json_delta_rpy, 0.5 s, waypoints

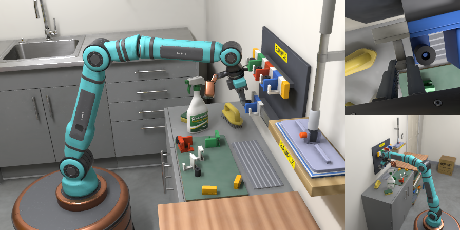R 835 -209 992, 25 -1 -97, -3 -100 0, 13. Base. Camera 384 -1684 1730, 9 88 -46, 99 -12 -5

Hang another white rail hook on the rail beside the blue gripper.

{"arm": {"position": {"x": -1.3, "y": -19.4, "z": 0.3}, "rotation": {"roll": 0.1, "pitch": 0.1, "yaw": 0.0}, "grip": 0.00}, "base": {"forward": 0.0, "left": -0.2, "turn_left": 0.0}}
